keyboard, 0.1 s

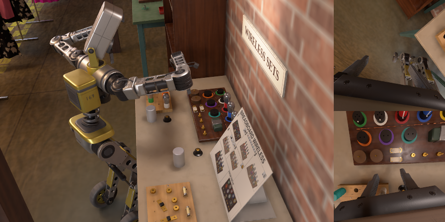R 35 1060 1698, 20 98 5, 26 0 -96, 58. L -462 1023 2069, 0 100 0, 63 0 -78, 110. Base. Camera 1216, -4 58 82, 100 7 0

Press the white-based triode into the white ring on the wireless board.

R> a22 f2 w4
